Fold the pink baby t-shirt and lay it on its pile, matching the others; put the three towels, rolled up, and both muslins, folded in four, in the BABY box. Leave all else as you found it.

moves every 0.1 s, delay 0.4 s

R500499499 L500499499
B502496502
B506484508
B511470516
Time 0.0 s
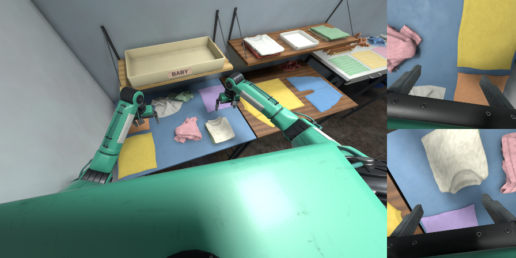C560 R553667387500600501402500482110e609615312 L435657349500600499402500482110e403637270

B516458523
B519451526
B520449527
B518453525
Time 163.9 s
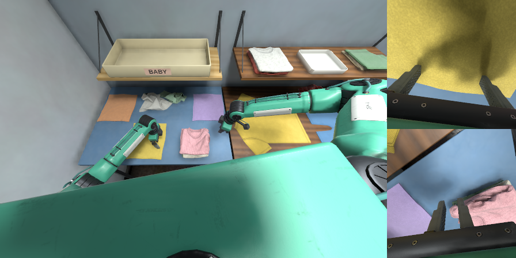C560 R541672350482598509465502406022e628574320 L444701345507600500500500600110e396637263

L515501499
hold
hold
L500494498
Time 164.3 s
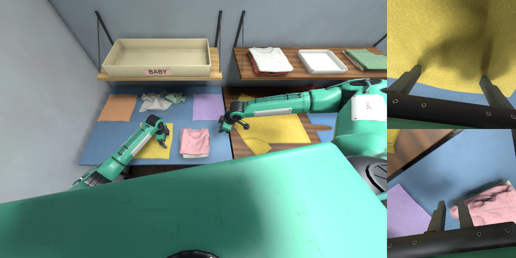C560 R541672350482598509465502406022e628574320 L456701345512599500500500600110e402639265

L500487498
L500483499
L500483500
L500489500
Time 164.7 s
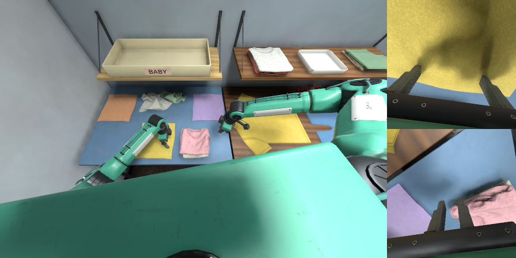C560 R541672350482598509465502406022e628574320 L459701345514599500500500600110e404639265

L499496499
hold
hold
R481494510499496501514 L482490508500500497495
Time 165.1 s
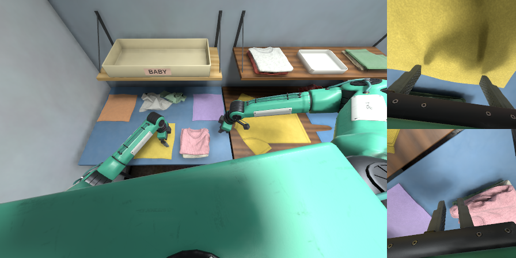C560 R541672350482598509465502406022e628574320 L459694345514599501500499600110e402639266

R463490521499492502500 L465482516500500495500
R456489526499491503500e466499528 L458480520500500494500
R456490524499492503500 L461482519500500494495
R458492520500493502500 L467486517500500496500
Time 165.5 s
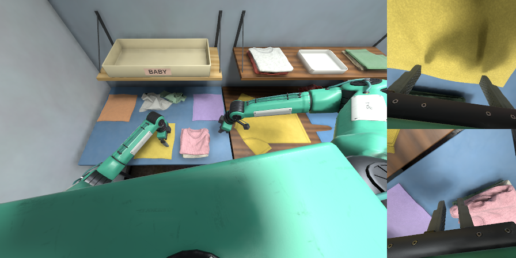C560 R540672351482598509466502406026e628574320 L458694345514599500500500600110e402639266

R459495517501494502500 L473490516500500497495
R460499515500494502500 L478495515
R459502514500495501500e460505518 L480498516501500499495
R458504512500495501500 L482500515
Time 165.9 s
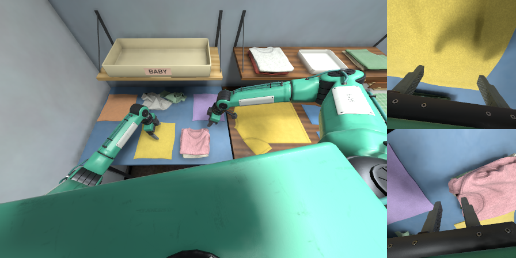C560 R522667361477597504478499402036e616573330 L442686354523597500500500600100e394634267

R457505511501496501500 L484500515500500500495
R459508509501496500500 L486501514
R460509509500496500500 L488501513500500499495
R461510509500497501500 L489502512
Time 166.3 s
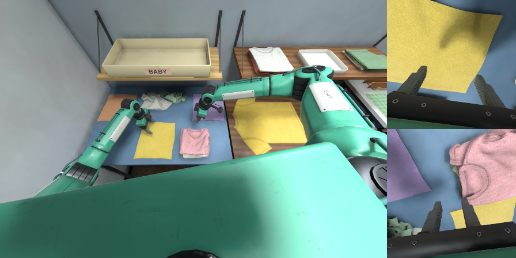C560 R504668368475597502487498401036e600576338 L432684361525597500500500600090e391630271

R464511508501497501500e461511503 L490502512501500500495
R466511507e460510502 L492501510
R468511505501498500500 L494502508500500500495
R472511505501498500500 L496502508
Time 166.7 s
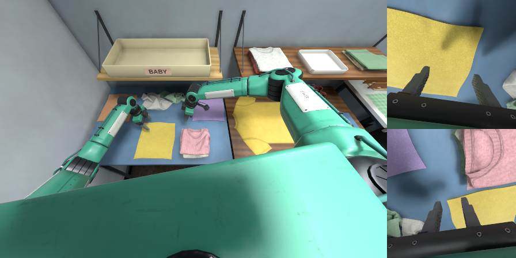C560 R486672373475597500493498400036e582581343 L426685368526596500500500600080e392627276

R474511505501498501500 L497502507500500500495
R476512504 L498503506
R478514504501499500500 L498504506500499501495
R479514504501499500500 L498505505
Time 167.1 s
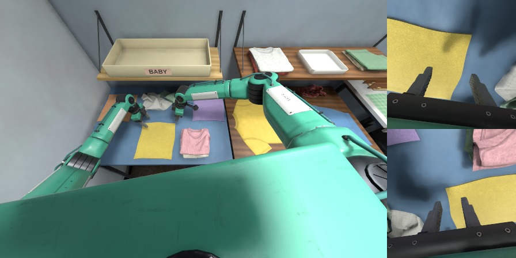C560 R471677376474597500497499400036e566586344 L423687372526596500501500600070e393625280

R480515502501499500500 L498505504501500500495
R483515502 L500505503
R485515501 L501505502500500500495
R492508501
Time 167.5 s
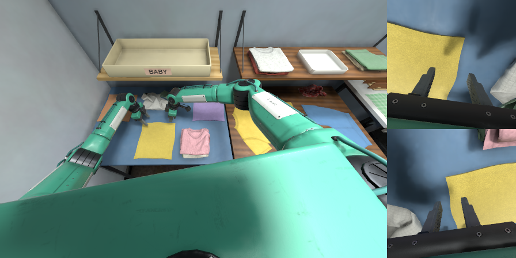C560 R460684379474597499499499400036e552591341 L421689376526597500500500600060e395624283

L500499500500500501495
hold
L501499499500500500495
R501499499 L501499499
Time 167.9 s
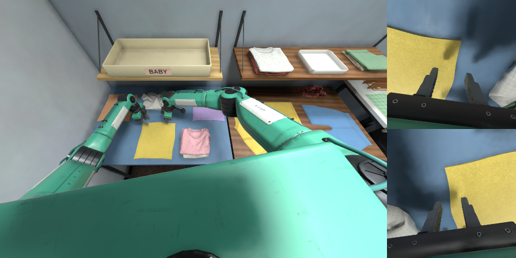C560 R453690380474597499500499400036e541597337 L421692377526596500500500600050e397623285

R501500499 L501500499500500500496
R501506496497499501500 L501505498497501500500
R501511494494499501500 L501511496494501500500
R501513495494499500500 L501512496494500500500
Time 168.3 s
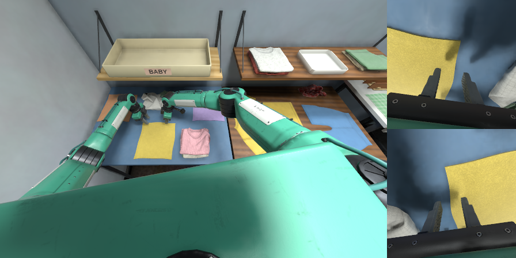C560 R453691380474597500499500400036e539597336 L421692377526597500500500600040e397623286

R501512496496499500500 L501512497496500500500
R500510497498500500500 L501509498
R501508497 L501508498
R502506498 L501507498
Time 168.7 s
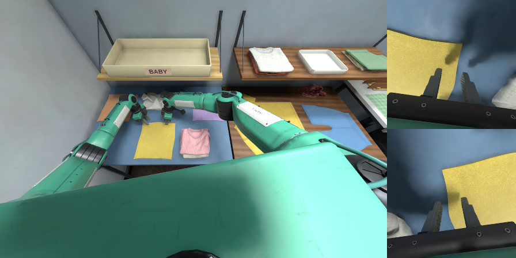C560 R453694379474596494501494400036e537600335 L421696377526596494501506600036e399622288

R502505499 L501505499
R501502499 L501502499
R501502499
hold
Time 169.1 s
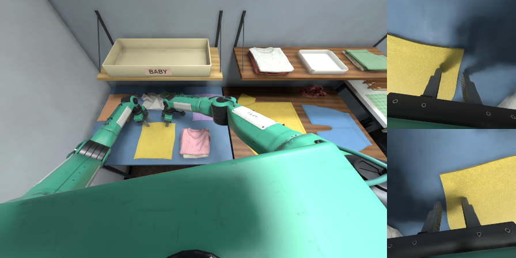C560 R452699378474596491501491400036e532603331 L421700376527596492501508600036e402621291

hold
R501502499500500500495 L501500499500500500495
hold
R501502498500500500495 L501500499500500500495
hold
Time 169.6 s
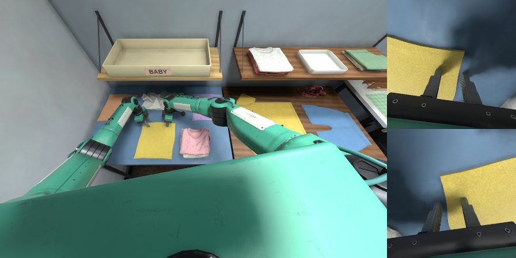C560 R452700379474596492501491400036e531604331 L421701377526596492501508600036e403621292

R501501497500500501495 L501500499500500500495
hold
R501501498500500500495 L501500499500500501495
hold
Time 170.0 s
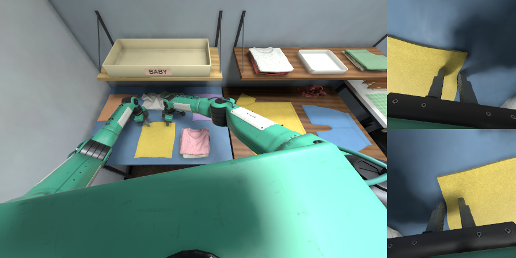C560 R453700379474596492501492400026e531604331 L421701377526596492501508600026e403621292

R501501499500499500495 L500500500500500500495
hold
R501502499500500500497 L501500499500500500497
L501500499
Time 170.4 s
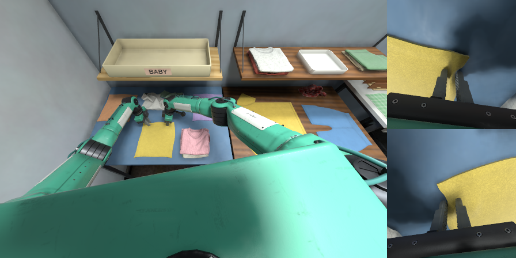C560 R452700379474596492501492400016e531604331 L421701376526596492501508600016e403621292

R501502499500500500497 L501500499500500500497
hold
hold
hold
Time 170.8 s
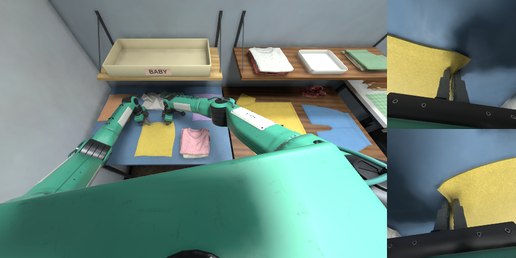C560 R452700379474596491501491400008e531604330 L421701377526596491501509600007e403621292

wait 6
R502499499506501500500e510495507 L501497499506500500500
R502495499511502500500 L500494499511499500500
R502493498513502500500 L500491498513498500500
R502491497513502500500 L501490497513498500500
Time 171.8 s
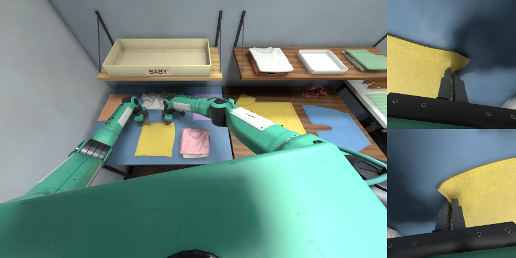C560 R452700379474596491501491400005e530604330 L421701377526596491501509600004e403621292

R502491496513502500500 L501492496514498500500
R502493496514501500500 L500493497514498499500
R502494496514501500500 L500494496514498500500
R502494496514502500500 L500494495515498500500
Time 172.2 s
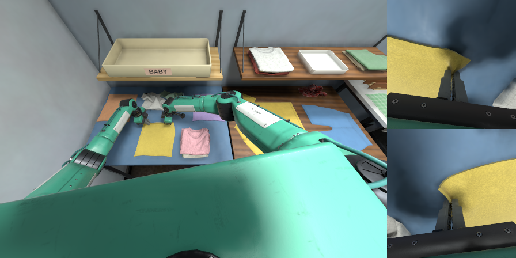C560 R453698378474596506499506400004e538600334 L421699376526596506500494600004e398626283

R502495495515502500500 L501494494516498500500
R502495493515502500504e499499500 L500494494515498500500
R502496492515502500500e499503498 L500496493515499500500
R501497493516502500500e497508496 L500497493516498500500
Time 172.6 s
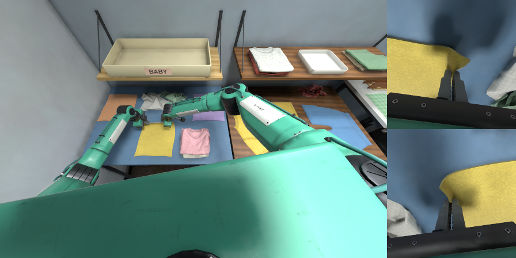C560 R453695377475593527497527404004e542595338 L421696374526593527496473596004e392631271

R501499492516502500500e496511494 L501499492516498500500
R501499492516502501500e495513493 L500499492516498500500
R501500492516502501500 L500500492516498499500
R502501492515502501500 L501501491516498499500
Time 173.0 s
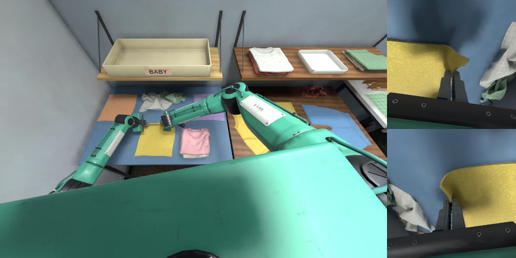C560 R453693374475585547494548412004e543594339 L421694372525584548494452588004e388635257

R501501492515503501500 L501502491515498500500
R501503491515502500500 L501503491514498500500
R501501494510501500500 L501501494509499500500
hold
